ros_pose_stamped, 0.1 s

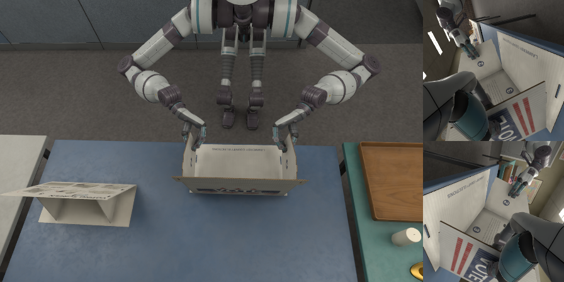R 769 -164 920, 94 4 -33, -5 100 0, 0, tips 20 41 152, 33 58 154, 7 59 153. L 743 221 917, 94 5 -34, -5 100 0, 0, tips 21 -41 152, 28 -58 153, 6 -59 152. Base. Camera 1316 55 1999, -47 -12 -87, -12 99 -7
right_pose: {position: {x: 0.7694, y: -0.1639, z: 0.9201}, orientation: {x: -0.020, y: 0.815, z: 0.013, w: 0.579}}
right_gripper: {position: 0.0000}
right_thumb: {thumb_x: 0.0199, thumb_y: 0.0409, thumb_z: 0.1522}
right_index: {index_x: 0.0335, index_y: 0.0583, index_z: 0.1536}
right_middle: {middle_x: 0.0066, middle_y: 0.0587, middle_z: 0.1533}
left_pose: {position: {x: 0.7434, y: 0.2211, z: 0.9168}, orientation: {x: -0.021, y: 0.820, z: 0.015, w: 0.572}}
left_gripper: {position: 0.0000}
left_thumb: {thumb_x: 0.0208, thumb_y: -0.0405, thumb_z: 0.1521}
left_index: {index_x: 0.0284, index_y: -0.0579, index_z: 0.1532}
left_middle: {middle_x: 0.0062, middle_y: -0.0586, middle_z: 0.1517}
base: {forward: 0.0000, left: 0.0000, turn_left: 0.000}

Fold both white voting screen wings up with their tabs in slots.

right_pose: {position: {x: 0.7580, y: -0.1633, z: 0.9016}, orientation: {x: -0.019, y: 0.819, z: 0.012, w: 0.573}}
right_thumb: {thumb_x: 0.0284, thumb_y: 0.0650, thumb_z: 0.1439}
right_index: {index_x: 0.0285, index_y: 0.0422, index_z: 0.1456}
right_middle: {middle_x: 0.0066, middle_y: 0.0526, middle_z: 0.1501}
left_pose: {position: {x: 0.7317, y: 0.2180, z: 0.9004}, orientation: {x: -0.022, y: 0.822, z: 0.015, w: 0.569}}
left_thumb: {thumb_x: 0.0248, thumb_y: -0.0620, thumb_z: 0.1449}
left_index: {index_x: 0.0286, index_y: -0.0428, index_z: 0.1465}
left_middle: {middle_x: 0.0068, middle_y: -0.0554, middle_z: 0.1501}
